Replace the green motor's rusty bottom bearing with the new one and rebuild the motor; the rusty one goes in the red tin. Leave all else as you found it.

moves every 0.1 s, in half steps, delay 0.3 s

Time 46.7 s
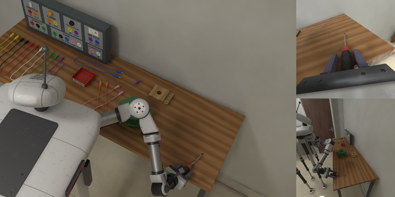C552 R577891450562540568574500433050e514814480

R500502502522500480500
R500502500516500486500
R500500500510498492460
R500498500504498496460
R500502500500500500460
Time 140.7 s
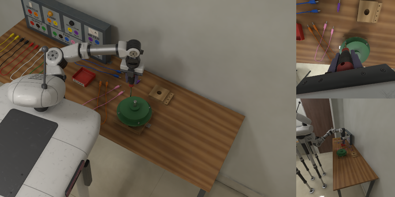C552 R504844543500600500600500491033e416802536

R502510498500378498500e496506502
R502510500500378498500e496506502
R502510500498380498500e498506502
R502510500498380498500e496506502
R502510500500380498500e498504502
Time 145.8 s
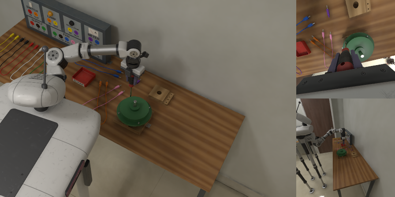C552 R504844543499600501590501457033e416803536

R502508500498374498500e498500500
R502508500500374498500e498510504
R502508500500374498500e498498498
R502508500498374498500e498506502
R502508500500372498500e498506502
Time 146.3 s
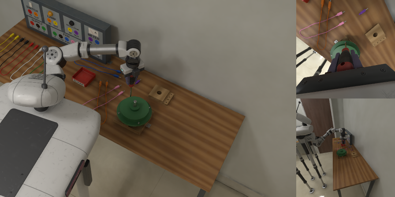C552 R504844543500600500579500562033e415800535

R502508500500372498500e498510504
R502508500500374498500e496502500
R502508502500374498500e498506502
R504508502500372498500e498500500
R502506502500372498500e498504502
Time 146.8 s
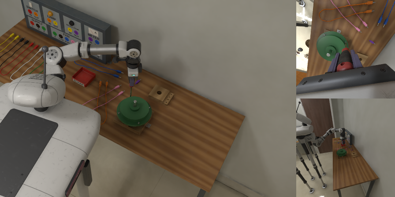C552 R504844543499600500479499598033e416800535

R502506502500374498500e498502500
R502506502500374498500e496502500
R502506502500382498500e498504502
R502506502502422500500
hold
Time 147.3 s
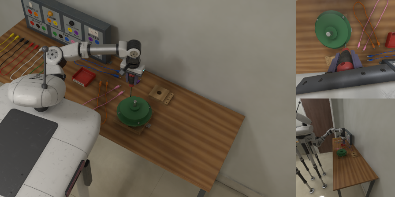C552 R504844543500600500403500525033e416800535

R502506502500492498500
hold
hold
R502498502
R500492502500506498500
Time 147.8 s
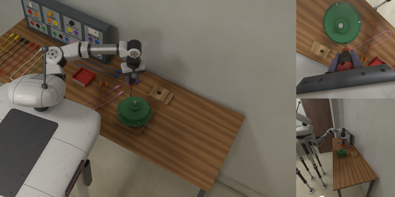C552 R504844543499600500405499470033e416799535

R500490500502548498500
R500494500502594498500
R500500500500618500500e510546520
R500500500500622502500
R500500500500624500500e506528512
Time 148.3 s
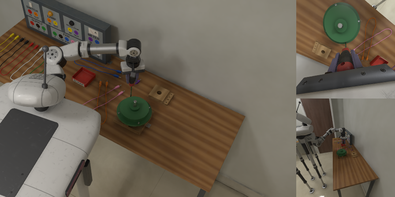C552 R504843543500600500402500482033e416800535

R500498500500624500500e502508504
R500500498500624500500e500500500
R500500500500624500500e498496498
R500500500500624500500
R498500500500624500500e500500500
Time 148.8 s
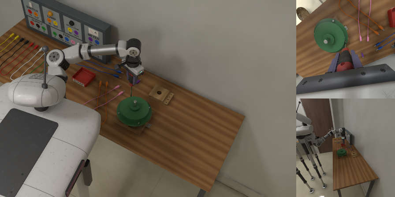C552 R504843543500600500438500579033e417808538

R500500500500624500500e498502500
R498498500500624500500e496490496
R500500500500624500500
R500500500500624500500e498496498
R502500500500624500500e500500500
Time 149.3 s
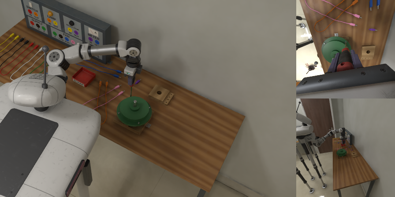C552 R504843543500600500543500590033e417808538

R500498502500624500500e498490496
R500500500500624500500e500500500
R500500500500624500500e500500500
R500500500500626500500e502504502
R500500500500622500500
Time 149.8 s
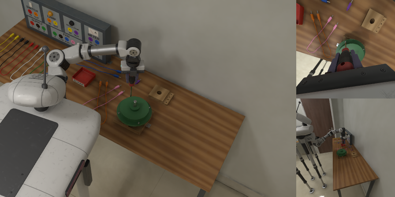C552 R504843543500600500600500501033e417808538

R500502500500604500500
R500506500500580500500e504518506
R500510500500546500500
R500514500500514500500e494490496
R500512500500474500500e488468488
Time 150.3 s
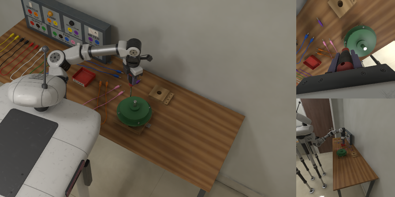C552 R504843543500600500550500413033e418811539

R500510502500440500500e488464486
R500510502500408500500e492472488
R500508502498386500500e496482492
R500508500500376500500
R500508500500374500500
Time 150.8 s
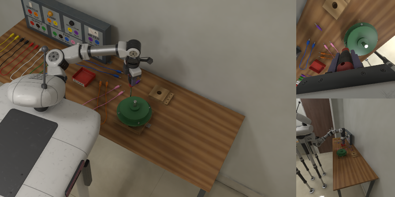C552 R504844543500600500549500413033e417806538

R500508500498372500500e496484492
R500508500498372500500e498494496
R502508500498374500500e498504502
R502508500498374500500e498500500
R502508500498374500500e498510504
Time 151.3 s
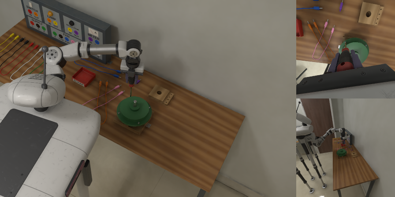C552 R504844543500600500600500500033e415800535

R502508498500372498500e496502500
R502508498500372498500e496510504
R502508500498374498500e496506502
R502508502498374498500e498510504
R502508500498374498500e496502500
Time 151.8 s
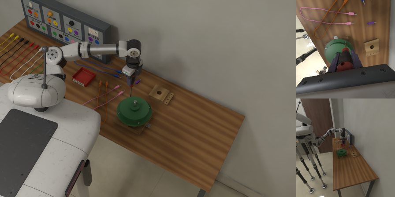C552 R504844543499600500544500590033e416799535

R502508500500374498500e496504502
R502508500500372498500e496500500
R502508502500372498500e498504502
R502508502500374498500e498502500
R504506502500374498500e500512504
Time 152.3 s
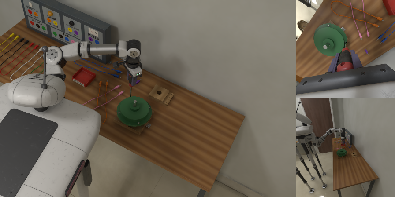C552 R504844543500600500440499580033e416799535

R502506502500380500500e500508502
R502506502500422498500
R502506502500468498500
hold
hold
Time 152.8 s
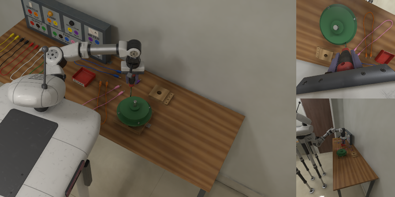C552 R504844543499600500402499483033e416800535

R502498500
R502492500502506498500
R500490500500548498500
R500494500500594498500
R500500500500618500500
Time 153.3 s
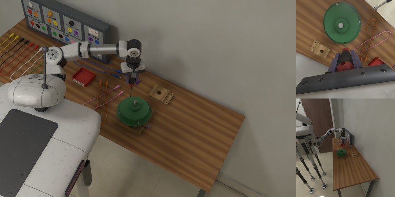C552 R504844543499600500405499470033e416800535

R500500500500622500500
R500500500500624500500e506528512
R500500500500624500500e502512506
R500500500502624500500e500500500
R500500500500624500500e498496498
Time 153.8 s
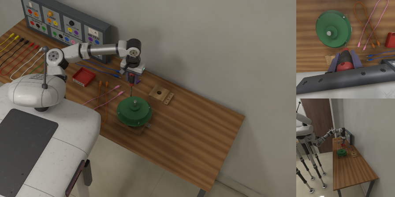C552 R504843543500600500410500544033e417806538

R498500500500624500500
R498498500500624500500e498500500
R500500500500624500500e500500500
R500498500500624500500e498490496
R500500500500624500500
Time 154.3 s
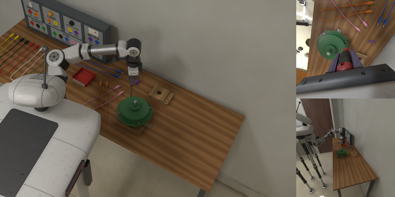C552 R504843543500600500500500600033e417808538

R500500500500624500500e498496498
R500500500500624500500e500500500
R500498502500624500500e498490496
R500500500500624500500e502502502
R500500500500624500500e500498500
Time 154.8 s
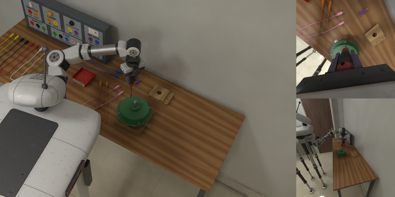C552 R504843543500600500590500544033e417808538

R502500500500624500500e500500500
R500500500500622500500
R500502500500606500500
R500506500500582500500
R500510500500546500500e500506502
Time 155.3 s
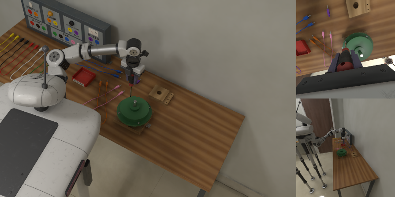C552 R504843543500600500580500439033e417808538

R500514500500512500500e492486494
R500510500500474500500e488468488
R500510500500440500500e490468488
R500510502500408500500e492470488
R500508500500386500500e494482492
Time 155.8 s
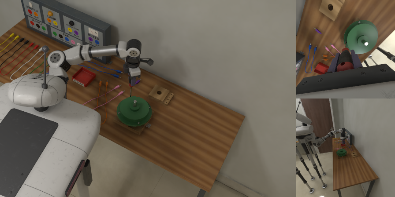C552 R504844543500600500532500405033e418810539

R500508502498376500500e494478490
R500508500498374500500
R500508500498372500500e496484492
R500508500500372500500e496492496
R500508500498374500500e498504502
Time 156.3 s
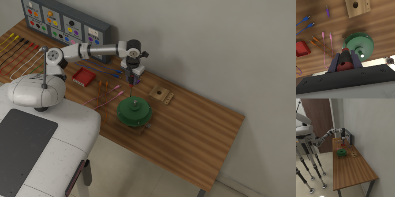C552 R504844543500600500590500457033e416803536

R500508500498374500500e498500500
R502508500498374500500e498510504
R502508500498372498500e498502500
R502508498500372498500e498508502
R502508498500374498500e496506502
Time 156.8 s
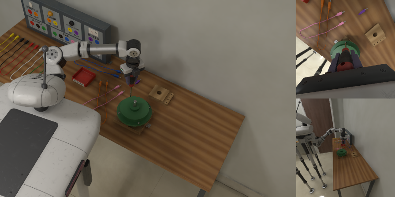C552 R504844543500600500579500562033e415799535

R502508500498374498500e498510504
R502508502498372498500e498502500
R502508500498372498500e498506502
R504508500500374498500e498510504
R504508500500374498500e498506502
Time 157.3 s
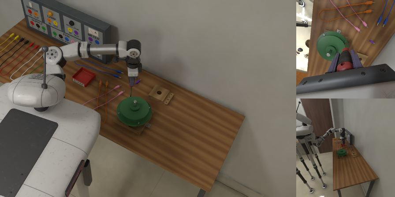C552 R504844543500600501480499598033e415800535

R502506502500374498500e498498498
R502506502500372498500e498508504
R502506502500380498500e498508504
R502506502500422498500
hold
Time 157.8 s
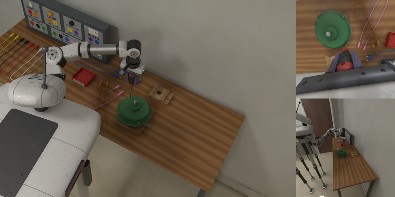C552 R504844543499600500403499525033e416799535

hold
hold
R502498502
R502492502500506498500
R502490500500548498500
R500494500502594498500
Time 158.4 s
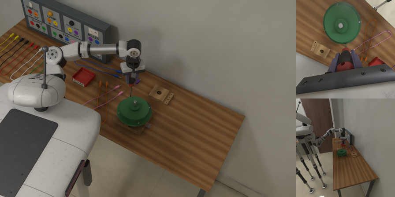C552 R504844543499600500405500470033e416799535

R500500500502618500500
R500500500500622500500
R500500498500624500500e506528512
R498500500500624500500e502512504
R498500500500624500500e500500500
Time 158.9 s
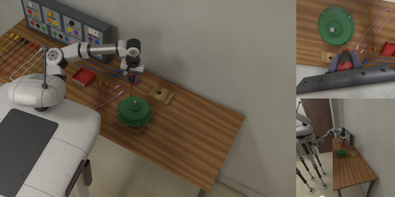C552 R504842543501600501403500524033e416804537

R500500500500624500500e500496498
R500498500500624500500
R500500500500624500500e500500500
R500500500500624500500e500498500
R498500500502624500500e496490496
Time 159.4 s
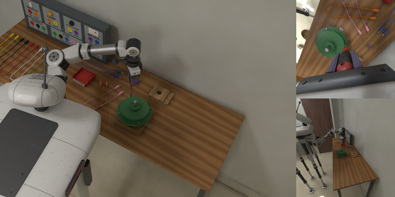C552 R504843543500600500478500598033e417807538

R500500500500624500500
R500500502500624500500e500500500
R502500500500624500500e502500500
R500498500500624500500e498488496
R500498500500624500500e500500500
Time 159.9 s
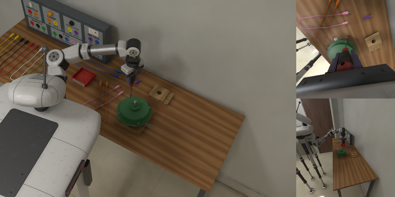C552 R504843543500600500578500563033e417808538

R500500502500624500500e500498500
R500502500500624500500e500506502
R500500500500622500500
R500502500500604500500
R500504500500580500500e502506502
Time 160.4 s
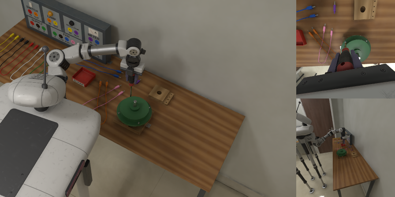C552 R504843543500600500591500458033e417808538

R500510500500546500500e492486494
R500512500502514500500e490482492
R500510500500474500500e492484494
R500510502500440500500e492480492
R500510502500408500500
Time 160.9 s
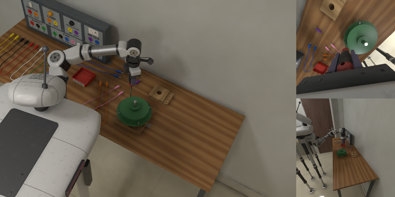C552 R504844543499600500533500405033e418810539

R500508500500386500500e494482492
R500508500500376500500
R500508500498374500500
R500508500498372500500e496486492
R500508500498372500500e498494496
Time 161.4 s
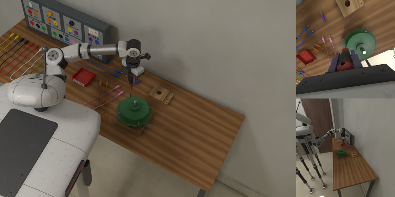C552 R504844543500600500579500438033e416804537

R502508500498374500500e498504502
R502508500498374500500e498500500
R502508500500374500500e498512504
R502508498500374498500e496502500
R502508500500372498500e496508504
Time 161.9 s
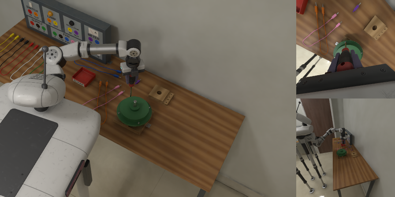C552 R504844543500600500590500543033e415799535

R502508500498372498500e496506502
R502508500498374498500e498510504
R502508500500374498500e496502500
R502508500500374498500e498506502
R502508502500372498500e498510504
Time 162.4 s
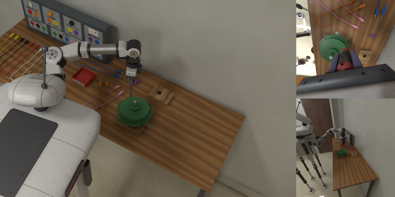C552 R504844543499600500501500600033e416799535

R502508502500372498500e498506502
R502508502500374498500e498498498
R502506502500374498500e498506502
R502506502500382498500e498504502
R502506502500422498500
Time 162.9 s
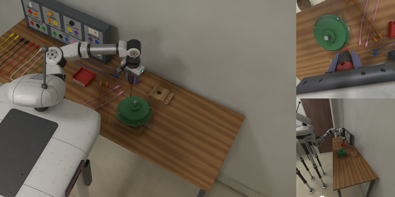C552 R504844543499600500411499545033e416800535

hold
R502506502500492500500
hold
hold
R502498500
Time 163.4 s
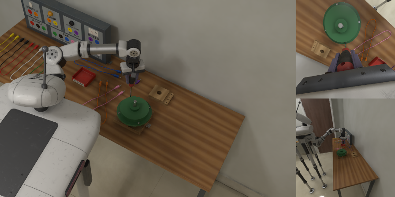C552 R504844543500600500405500470033e416799534

R502492500502506498500
R500490500502548498500
R500494500500594498500
R500500500500618500500e508548522
R500500500500624500500
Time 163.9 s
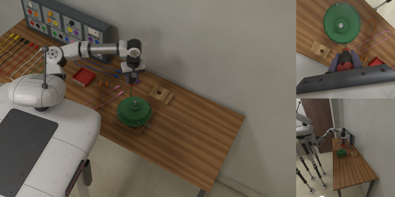C552 R504843543499600500404499471033e416799534

R498500500500624500500e504526510
R498500500500624500500e502508502
R500500500500624500500e502500500
R500500500500624500500e500498500
R500500500500624500500e502504502
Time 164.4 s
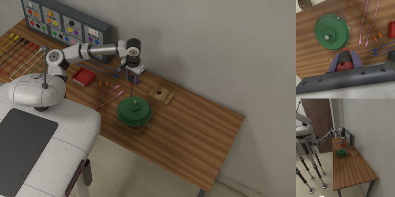C552 R504842543500600500423500563033e417808538

R500500500500624500500e498496498
R500500500500624500500
R500498500500624500500e498494498
R500500500500624500500
R498498500500624500500e498494498
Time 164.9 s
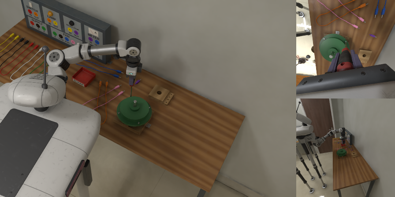C552 R504843543500600500522500597033e417808538

R500500500500624500500e500502500
R500500500500624500500e498490496
R502500500500624500500e500502500
R500498502500624500500e500498500
R500500500500624500500e502504502
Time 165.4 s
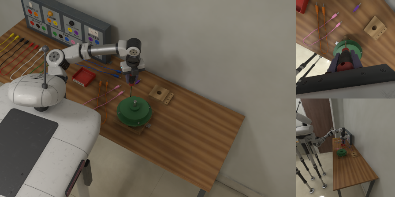C552 R504842543500600500597500523033e417808538

R500500500500622500500
R500502500500604500500
R500504500500580500500e500508502
R500510500500546500500e494490496
R500514500500514500500e490480492
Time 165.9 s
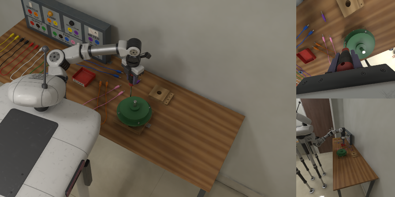C552 R504842543499600500564500424033e418809539

R500512500500474500500
R500510500500440500500
R500510500500408500500
R500508502500386500500e494482492
R500508500498376500500
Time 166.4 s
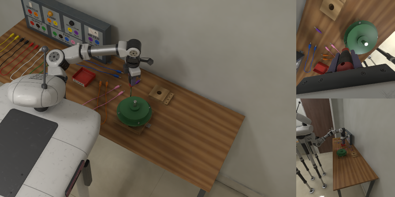C552 R504844543500600500538500408033e417807538

R500508500498374500500
R500508500498374500500e496484492
R500508500498372500500e496492496
R502508500498372500500e498504502
R502508498498374500500e498502500
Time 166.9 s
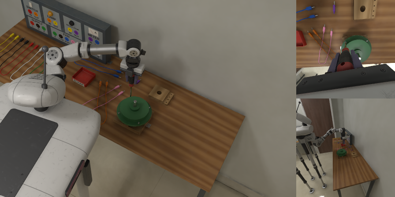C552 R504844543500600500598500478033e416801535

R502508498500374500500e498512504
R502508500498374498500e496502500
R502508500498374498500e496508504
R502508500498372498500e496506502
R502508500500374498500e498510504
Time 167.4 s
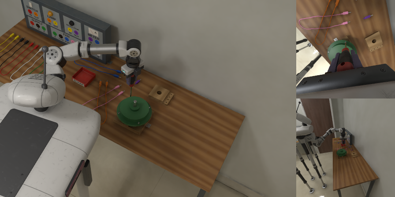C552 R504843543499600501563500578033e416799535

R502508500500374498500e496504500
R502508500500374498500e498504502
R504508500500372498500e498500500
R504508502500372498500e498504502
R502508502500374498500e498502500
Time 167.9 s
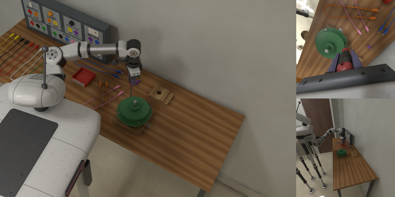C552 R504843543500600500459500591033e416800535

R502508502500374498500e498512504
R502506502500382498500e498508504
R502508502500422498500
R502508502500466498500
hold
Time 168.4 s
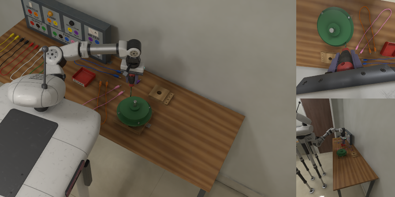C552 R504843543500600500400499503033e416799535

hold
R502498502
R502492500500508500500
R502490500500548498500
R500494500502594498500
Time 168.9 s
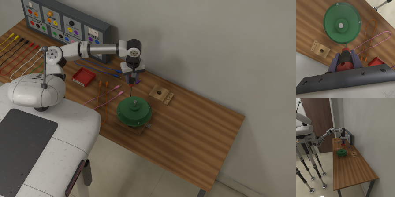C552 R504843543500600500405500469033e416799535

R498500500502618500500
R500500500500624500500
R500500500500624500500
R500500500500624500500e506516506
R500500498500624500500e500498498
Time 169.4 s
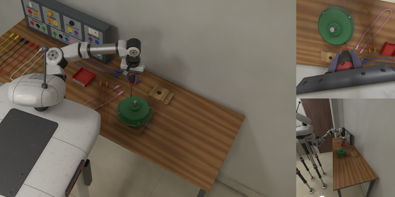C552 R504842543500600501403500524033e416804537

R500498500500624500500e498492496
R498498500500624500500
R500500500500624500500e500498500
R500502500500624500500e500498500
R498500500500624500500e498490496
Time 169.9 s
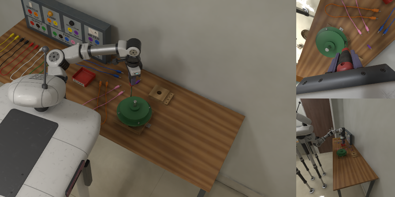C552 R504842543500600500478500598033e417807538

R500500500500624500500
R500498502500624500500e500498500
R500500500500624500500e500504502
R500500500500624500500e498490496
R500500500500624500500e500500500
